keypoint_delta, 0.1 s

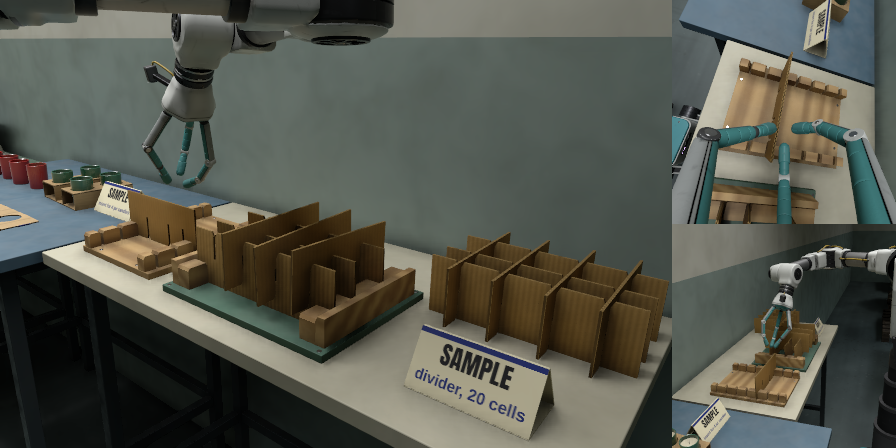R -281 224 977, -29 87 41, 82 0 57, 23, tips 0 -18 199, 15 9 199, -15 9 199. Camera 380, 0 30 95, 100 -1 0

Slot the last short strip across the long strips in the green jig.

R481511532484499474479499494t500500500i500500500m501500500
